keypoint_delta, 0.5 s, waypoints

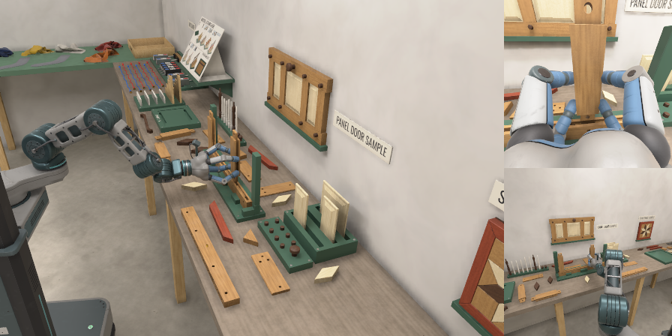R -58 740 1369, 96 0 27, 19 70 -69, 59, tips 0 -39 156, 40 0 156, 0 39 157, -39 0 156. Base. Camera 888, 1 49 87, 100 -2 0

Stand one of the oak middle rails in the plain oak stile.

R500524499504511488497490508t500532486i453500473m499451471r548500472 B500500500
